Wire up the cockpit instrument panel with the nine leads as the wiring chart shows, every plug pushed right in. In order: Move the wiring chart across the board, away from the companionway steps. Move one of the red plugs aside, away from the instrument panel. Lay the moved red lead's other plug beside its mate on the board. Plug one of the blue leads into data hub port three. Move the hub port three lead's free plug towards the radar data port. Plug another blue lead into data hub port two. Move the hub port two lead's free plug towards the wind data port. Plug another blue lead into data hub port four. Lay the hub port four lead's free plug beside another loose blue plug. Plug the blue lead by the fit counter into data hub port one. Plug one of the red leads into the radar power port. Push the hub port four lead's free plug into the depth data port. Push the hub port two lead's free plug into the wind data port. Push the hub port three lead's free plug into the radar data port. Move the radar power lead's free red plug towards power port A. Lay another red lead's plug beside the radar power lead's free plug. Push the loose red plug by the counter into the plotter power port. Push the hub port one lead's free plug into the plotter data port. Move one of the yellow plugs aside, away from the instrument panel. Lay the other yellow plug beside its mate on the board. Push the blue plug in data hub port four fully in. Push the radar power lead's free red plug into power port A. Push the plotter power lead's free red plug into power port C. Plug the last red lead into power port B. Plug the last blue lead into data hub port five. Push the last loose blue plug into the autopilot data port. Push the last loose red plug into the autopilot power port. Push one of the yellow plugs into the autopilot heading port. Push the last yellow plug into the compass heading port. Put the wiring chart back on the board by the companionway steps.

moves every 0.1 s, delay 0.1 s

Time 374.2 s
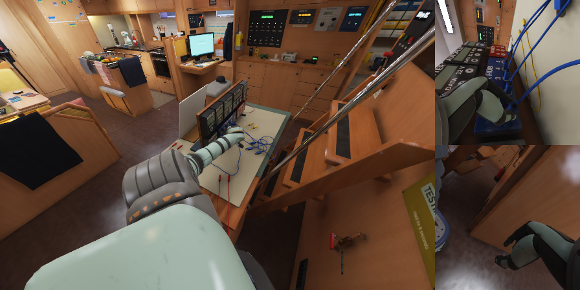C543 R566720169500600500580500561013t513522605i513557605m506537562e517614133 L507645429447578535471522407004t506477604i515457604m505462553e472607339 E562542

L493500504
L493500504
L493500504
hold
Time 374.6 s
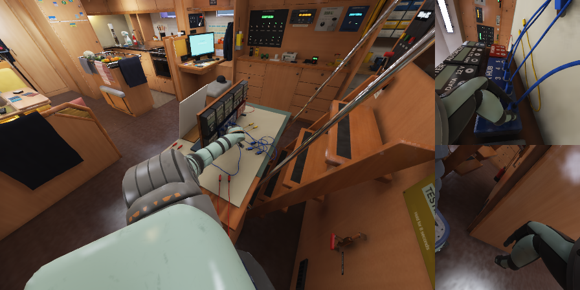C543 R566720169500600500580500561013t513522605i513557605m506537562e517614132 L508645429447578535471522407004t506477604i515457604m505462553e472607339 E562542

hold
L494500503
L496500502
L497499502
L498499501
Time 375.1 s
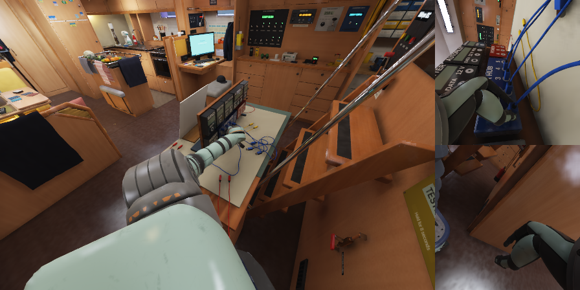C543 R567720169500600500580500561013t513522605i513557605m506537562e518614132 L508645429447577535471522407004t505476604i515457604m505462553e473607338 E562542

L498499501
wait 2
L499499501
L500499502
L498499503
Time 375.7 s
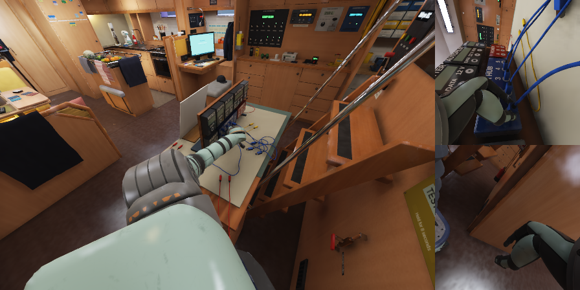C543 R567720169500600500580500561013t513522605i513557605m506537562e518614132 L509645428447577535471522407004t505476604i514457604m505462553e474607338 E562542

L496499503
L494499504
L492500506
L490500506
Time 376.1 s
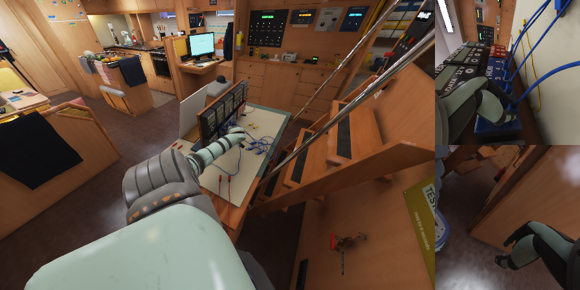C543 R567720169500600500580500561013t513522605i513557605m506537562e518614132 L508645429447577535471522407004t506477604i514457604m505462553e473607339 E562542

L489500506
L489501506
L489501506
hold
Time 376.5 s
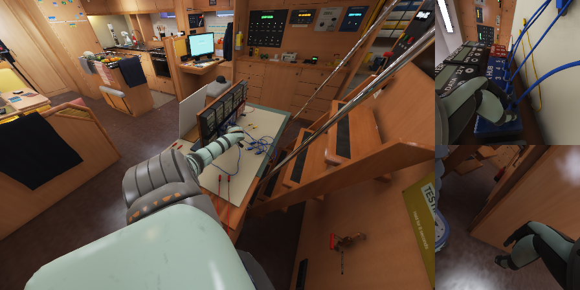C543 R566720169500600500580500561013t513522605i513557605m506537562e517614133 L507645430447578535471522407005t506477604i515458604m505462553e472607339 E562542

hold
L492501505
L493500505
L493500505
hold
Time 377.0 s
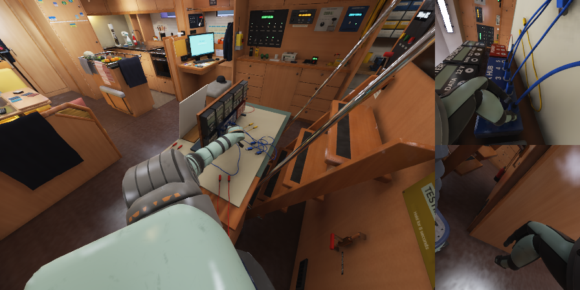C543 R566720169500600500580500561013t513522605i513557605m506537562e517614133 L507645430447578535471522407005t506478604i515458603m505462553e473607339 E562542

hold
hold
L492501505
L491501506
L490501507
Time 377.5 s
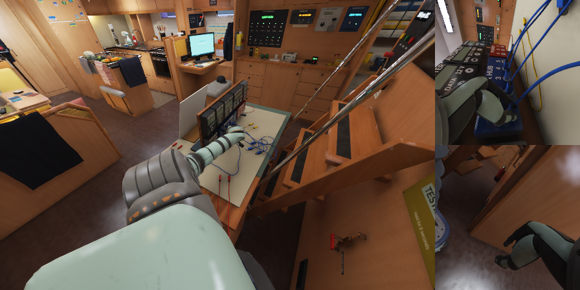C543 R566720169500600500580500561013t513522605i513557605m506537562e517614133 L507645430447578535471522407005t506478604i515458603m505462553e473607339 E562542

L488501508
L489501507
L490501506
hold
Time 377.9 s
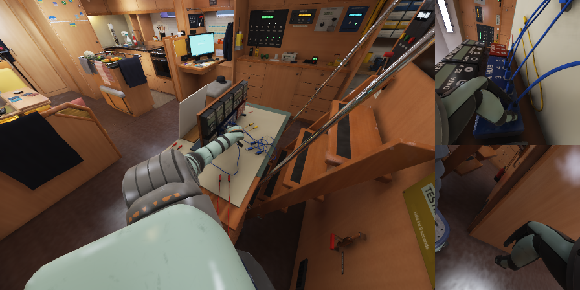C543 R566720169500600500580500561013t513522605i513557605m506537562e517614133 L506645431447578535471522407005t508478605i515458603m505462553e473606340 E562542

L492501504
L493501503
L493501503
L493501503
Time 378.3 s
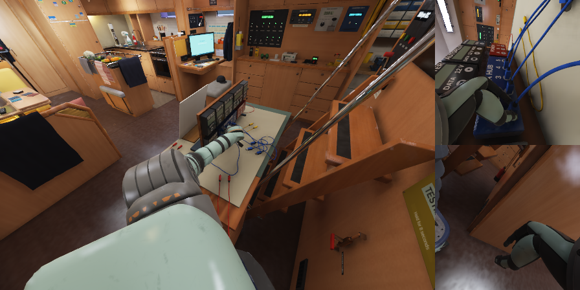C543 R566720169500600500580500561013t513522605i513557605m506537562e517614132 L506645431447578535471522407005t508478605i515458603m505462553e473606340 E562542

hold
hold
L496500501
L500499500500500500500t508466487i505523486
Lt503488497i502509496
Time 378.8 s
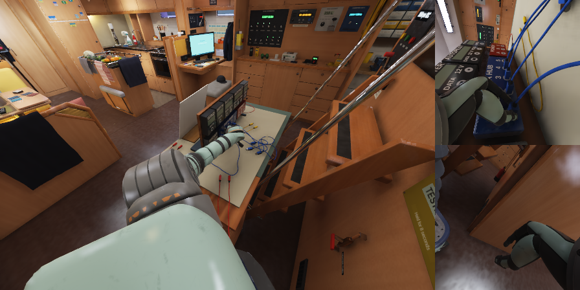C543 R566720169500600500580500561013t513522605i513557605m506537562e518614132 L507645430447577535471522407005t507478605i515458604m505462553e473606339 E562542

Lt501501500i500500499
Lt501501500i500499500
Lt500502500i499499500
Lt500502500i499498500
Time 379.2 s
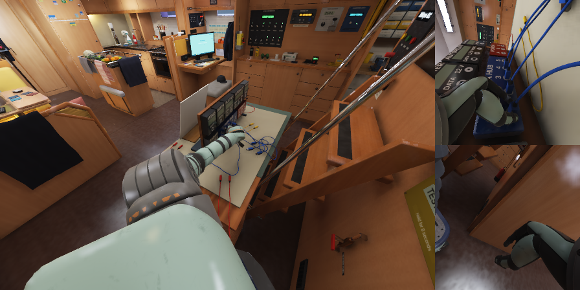C543 R567720169500600500580500561013t513522605i513557605m506537562e518614132 L508645430447577535472522407008t507480605i515456604m505462553e474607339 E562542

Lt501504499i499494500m500500501
L500498499t504501500i498489501m500500503
Lt505498500m500501503
Lt504496500m500501506
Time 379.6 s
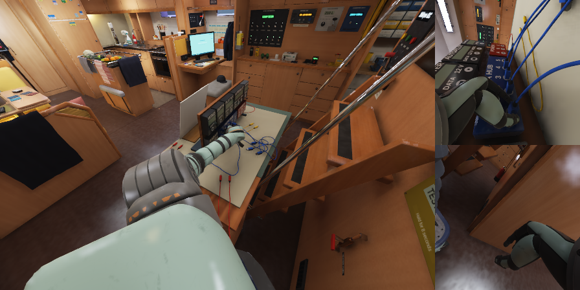C543 R567719168500600500580500561013t513522605i513557605m506537562e518614132 L507645430447577535471522407015t509483604i513448605m505463555e474606339 E562542

L501498499t502496500m500500504
L503494498t502496500i500499500m500500504
L506489496i500499500m500499503
L512483493499501501500t502496500m500500502
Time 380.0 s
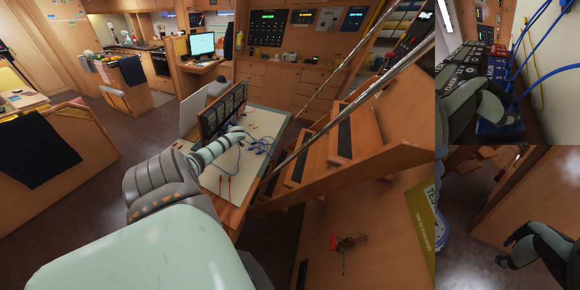C543 R567719168500600500580500561013t513522605i513557605m506537562e518614132 L508644429447578535471522407015t512481605i513444605m505463560e474607338 E562542

L519477489497503502500t502495499m500500502
L526474485495506504500
L532474481493509507500t500499500e513497503
L535474480492510508500t500502500
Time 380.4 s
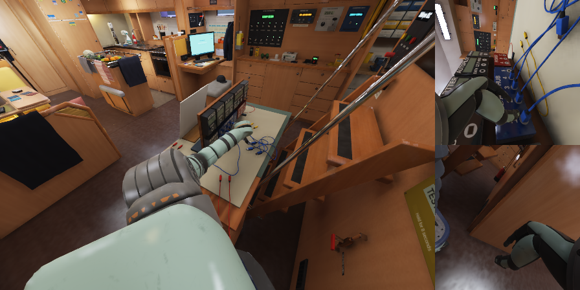C543 R567719168500600500580500561013t513522605i513557605m506537562e518614132 L517634424446577534464515408011t513476604i513443605m506463562e477607338 E562542

L534474481492510508500t499502500
L528479484494508506500
L520484489496505504500
L510491494497502502500
